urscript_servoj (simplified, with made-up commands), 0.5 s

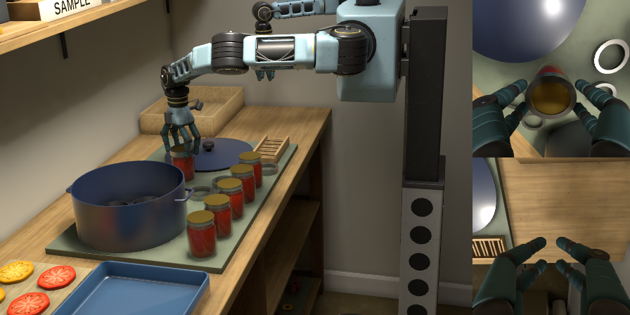R joints 93 77 -95 102 -90 88 -65, 449 -395 208, 0 0 -100, -1 -100 0, 13, tips 19 -14 131, 19 14 131, -19 14 131, -19 -14 131. L joints 93 13 -117 61 105 -69 17, 575 99 116, 1 1 -100, -89 46 -1, 64, tips 19 40 131, 19 -40 131, -19 -40 131, -19 40 131. Torso joints 799. Base. Camera -148 1719 777, 30 -88 -37, -95 -30 -6
right: servoj([1.6269, 1.3482, -1.6558, 1.7873, -1.5673, 1.5375, -1.1269])
right: rq_move(226)
right: set_thumb([0.019, -0.014, 0.131])
right: set_index([0.019, 0.014, 0.131])
right: set_middle([-0.019, 0.014, 0.131])
right: set_ring([-0.019, -0.014, 0.131])
left: servoj([1.6295, 0.2355, -2.0458, 1.0646, 1.8374, -1.1979, 0.2902])
left: rq_move(109)
left: set_thumb([0.019, 0.040, 0.131])
left: set_index([0.019, -0.040, 0.131])
left: set_middle([-0.019, -0.040, 0.131])
left: set_ring([-0.019, 0.040, 0.131])
set_torso([0.799])
set_base([0.000, 0.000, 0.0000])

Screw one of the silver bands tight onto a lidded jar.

right: servoj([1.6271, 1.3490, -1.6555, 1.7885, -1.5672, 1.5374, -1.1264])
right: rq_move(227)
right: set_middle([-0.019, 0.013, 0.131])
left: servoj([1.6300, 0.2368, -2.0460, 1.0663, 1.8368, -1.1970, 0.2890])
left: rq_move(247)
left: set_thumb([0.018, 0.009, 0.123])
left: set_index([0.019, 0.004, 0.116])
left: set_middle([-0.019, 0.004, 0.116])
left: set_ring([-0.019, -0.004, 0.116])
